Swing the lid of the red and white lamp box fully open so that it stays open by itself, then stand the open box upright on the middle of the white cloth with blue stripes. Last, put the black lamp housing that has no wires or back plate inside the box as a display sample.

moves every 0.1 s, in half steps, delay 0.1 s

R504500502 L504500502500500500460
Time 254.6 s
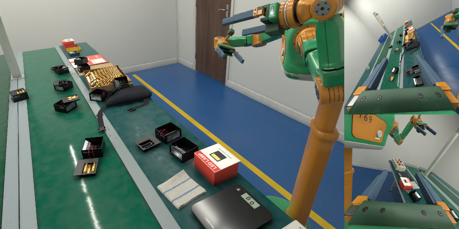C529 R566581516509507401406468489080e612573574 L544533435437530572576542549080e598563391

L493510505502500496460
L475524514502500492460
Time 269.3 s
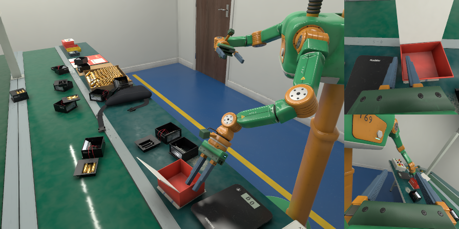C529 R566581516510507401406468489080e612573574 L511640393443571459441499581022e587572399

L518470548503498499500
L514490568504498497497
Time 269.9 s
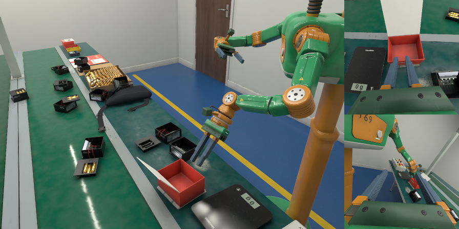C529 R566581516509507401406468489080e612573574 L515635416446574460441499580019e584581407

L512508601
L512510597504500497500
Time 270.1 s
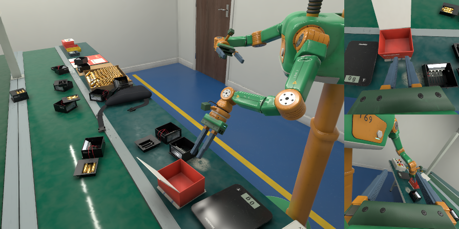C529 R566581516509507401406468489080e612573574 L516636427447575461440499580019e581586414

L512510592505500496500
L510508580
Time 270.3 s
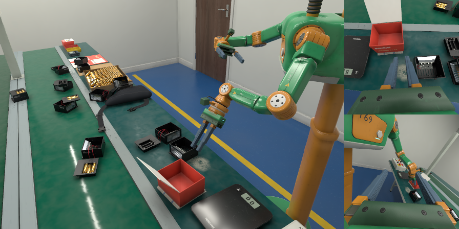C529 R566581516509507401406468489080e612573574 L518637437448576462440499580019e579589421

L508506558503500499500
L505504532503500499500
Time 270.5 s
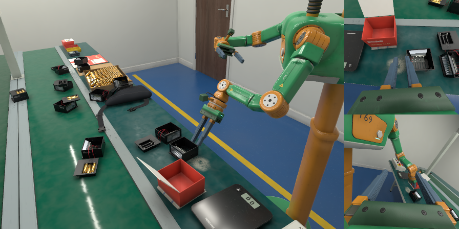C529 R566581516509507401406468489080e612573574 L518638446448577462440499580019e578590427

L503502511
L502500501
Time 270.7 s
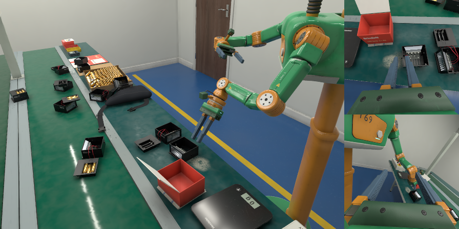C529 R566581516509507401406468489080e612573574 L519639449449577462440499580019e577591428

hold
hold
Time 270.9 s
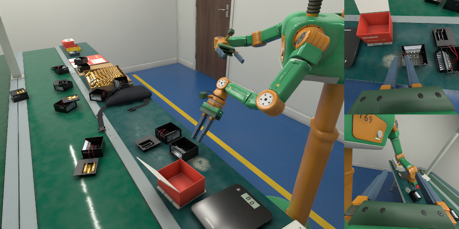C529 R566581516509507401406468489080e612573574 L519639449449577463440499580019e577591428

hold
L497518494500502500500
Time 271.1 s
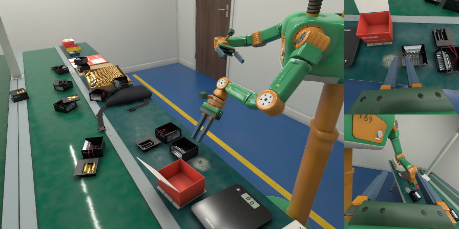C529 R566581516509507401406468489080e612573574 L519639449449577463440499580019e577591428

L491536491
L490542490500502500500
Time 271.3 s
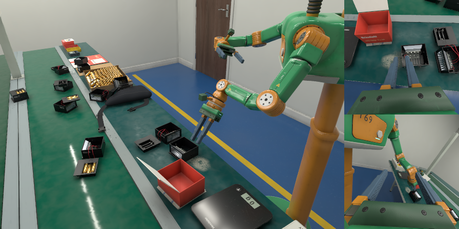C529 R566581516509507401406468489080e612573574 L517643448449577463441499580019e578591428

L491540491
L493536492
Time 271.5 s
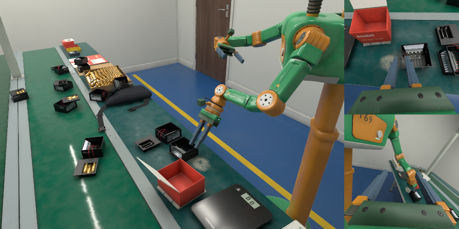C529 R566581516509507401406468489080e612573574 L516647447449577463441499581019e578592429

L495528493
L497516496
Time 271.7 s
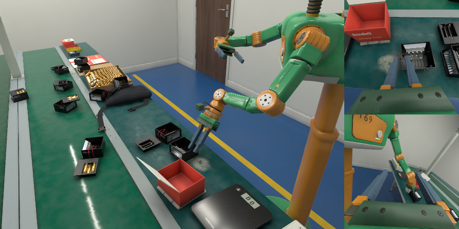C529 R566581516509507401406468489080e612573574 L515651446449577463441499581019e578592430

hold
hold
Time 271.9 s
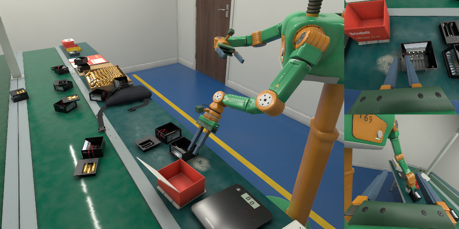C529 R566581516509507401406468489080e612573574 L515651446448577463441499581019e578592430

L503498499500500500494
hold
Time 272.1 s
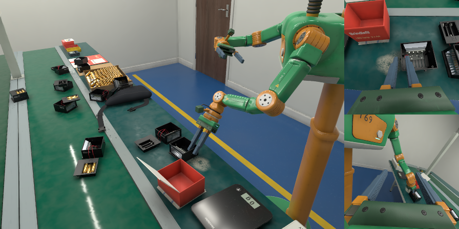C529 R566581516509507401406468489080e612573574 L515651446449577463441499581016e578592430

L501500498500500500494
L501500498500500500495
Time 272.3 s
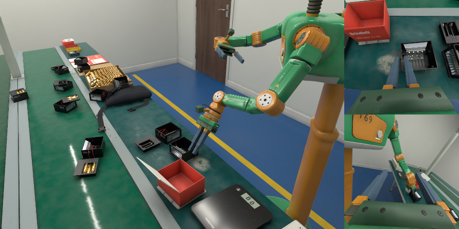C529 R566581516509507401406468489080e612573574 L515651446449577463441499581010e578592430

L503500499500500500497
L503498499500500500497
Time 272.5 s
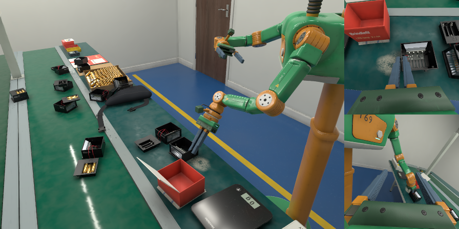C529 R566581516509507401406468489080e612573574 L515651446449577463441499581003e578592430

hold
hold
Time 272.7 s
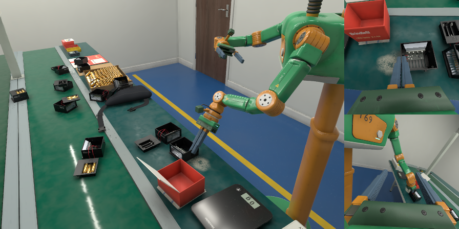C529 R566581516509507401406468489080e612573574 L515651446449578463441500581002e578592430

hold
L502474501502500501497
L503446499
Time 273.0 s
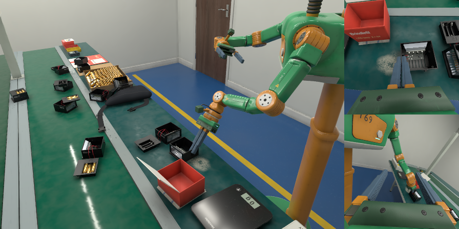C529 R566581516509507401406468489080e612573574 L515651446449578463441499581001e578592429

L501426494
L499416486500500500504
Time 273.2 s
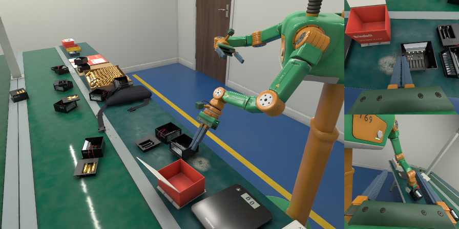C529 R566581516509507401406468489080e612573574 L515644446449578464441499581001e577590426

L496424464
L496446439
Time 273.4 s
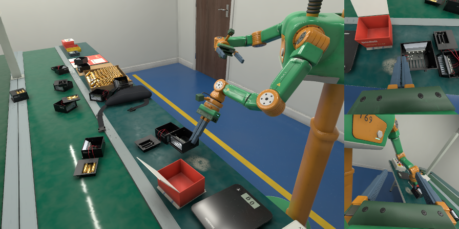C529 R566581516509507401406468489080e612573574 L515634444448578465442498581001e576587422

L493470415
L490488400
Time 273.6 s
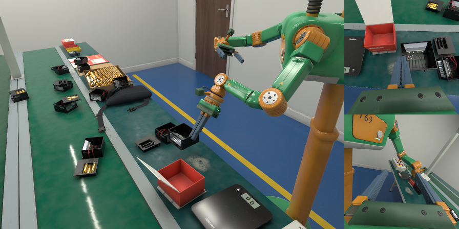C529 R566581516509507401406468489080e612573574 L514630436449578465442498581001e577584415

L489498392
L489500392e528466447
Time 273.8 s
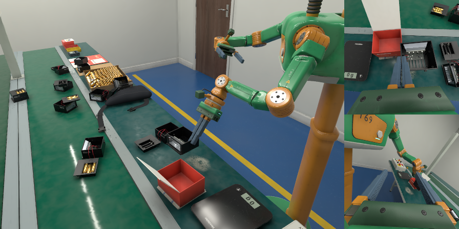C529 R566581516509507401406468489080e612573574 L513629425449578465442498581001e580579408

L491500398
L492500405
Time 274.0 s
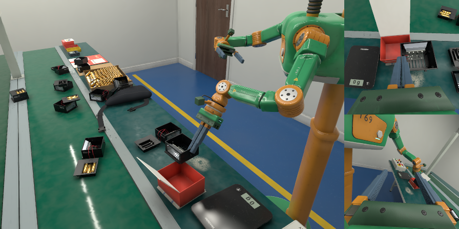C529 R566581516509507401406468489080e612573574 L511629413449578465442498581001e583575403

L495500425
L498500449
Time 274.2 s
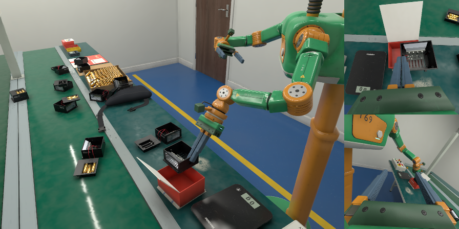C529 R566581516509507401406468489080e612573574 L510630403449578464441498581001e585572400

L500500475
L502498492
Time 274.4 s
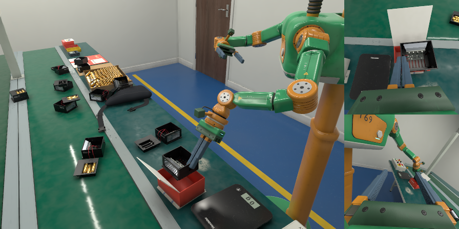C529 R566581516509507401406468489080e612573574 L510630398449578464441499581001e585571399

hold
L504498502499500502500
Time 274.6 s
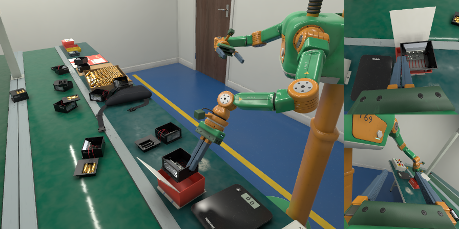C529 R566581516509507401406468489080e612573574 L509630398449578464441499581001e585570399

hold
hold
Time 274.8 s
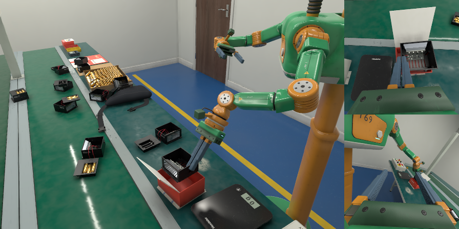C529 R566581516509507401406468489080e612573574 L510630398448577464441499581001e586570399

L503520499
L501542498500502500500
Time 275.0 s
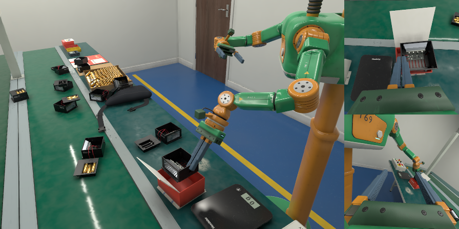C529 R566581516509507401406468489080e612573574 L510630398448577464441499581001e586571399

L501552498
L502554501
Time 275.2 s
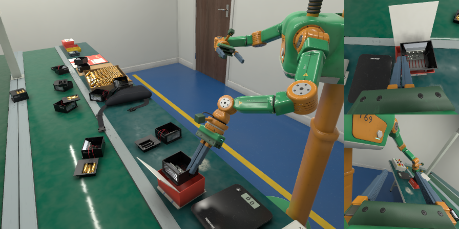C529 R566581516509508401406468489080e612573574 L509636398448578464442499581001e586575401

L504550502
L504546502
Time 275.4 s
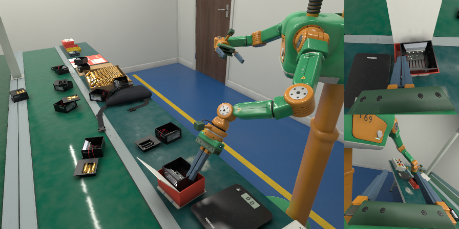C529 R566581516509508401406468489080e612573574 L509642398448578464442499581001e585578403

L504534502
L504522502
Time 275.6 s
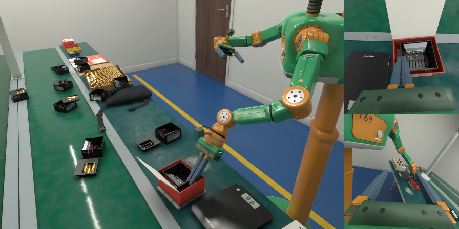C529 R566581516509508401406468489080e612573574 L509647398448578464442499581001e585580405

L504510502
hold
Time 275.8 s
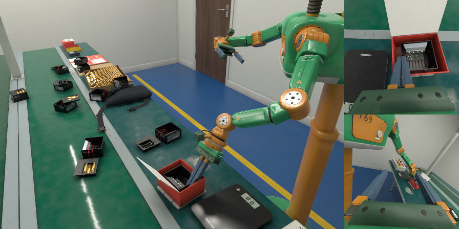C529 R566581516509508401406468489080e612573574 L509649398448577464442499581001e585581406

hold
hold
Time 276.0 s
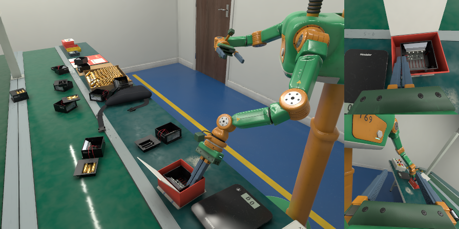C529 R566581516509507401406468489080e612573574 L509649398448577464442499581001e585581406

L503500499500500500510
L503500499500500500508
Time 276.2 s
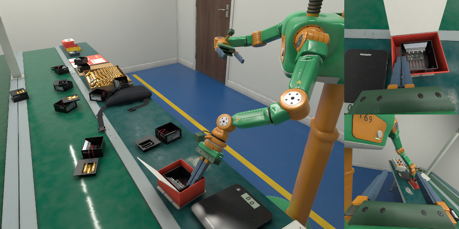C529 R566581516509507401406468489080e612573574 L509649398448577464442499581011e585581406

L502496501
L507478504
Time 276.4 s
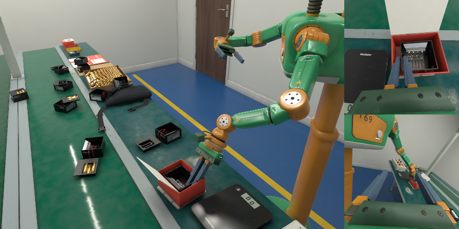C529 R566581516509507401406468489080e612573574 L509649398448577464442499581009e585581406

L512456507
L515442510
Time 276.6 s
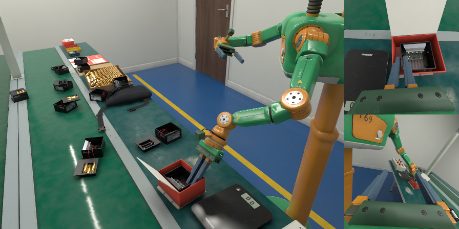C529 R566581516509507401406468489080e612573574 L510645398448577464442499581009e586578403

L518436512
L532434521498500504500
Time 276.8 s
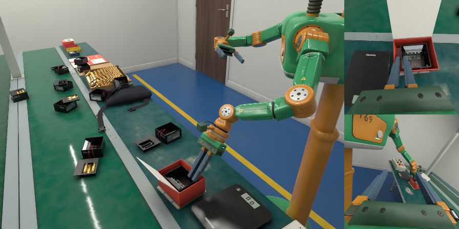C529 R566581516510507401406468489080e612573574 L512638400448577464442499582009e587574400

L545434531495500504500
L556442539495500504500
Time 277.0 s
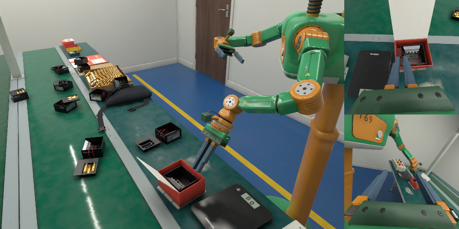C529 R566581516510507401406468489080e612573574 L517631403446576463442499582009e588569397

L560452541499500502540
L550466533500500500540
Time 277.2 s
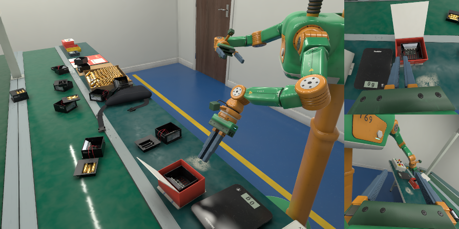C529 R566581516510507401406468489080e612573574 L523625408445575463442499582024e589565394

L535476523500500500540
L519488510501500498525
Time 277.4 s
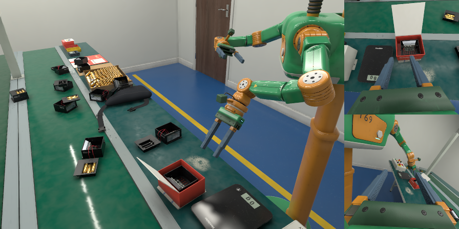C529 R566581516510507401406468489080e612573574 L527622410445575463443499582049e590563394

hold
hold
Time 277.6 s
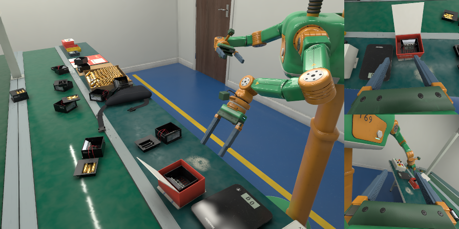C529 R566581516509507401406468489080e612573574 L528622411446575463443499582070e589562394

hold
hold
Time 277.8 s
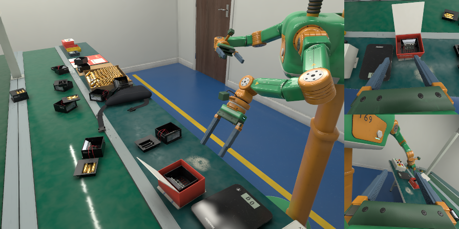C529 R566581516509507401406468489080e612573574 L528622411446576463442499582070e589562394

hold
hold
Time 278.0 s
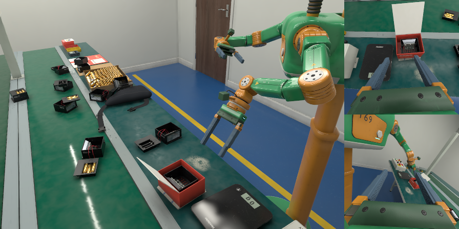C529 R566581516509507401406468489080e612573574 L528622411446576463442499582070e589562394

hold
hold
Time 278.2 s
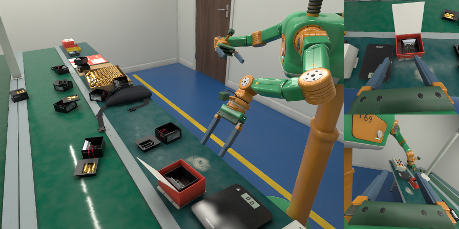C529 R566581516509507401406468489080e612573574 L528622411446576463442499582070e589562394

hold
hold
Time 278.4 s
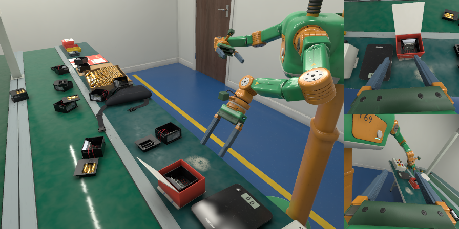C529 R566581516509507401406468489080e612573574 L528622411446576463442499582070e589562394

done
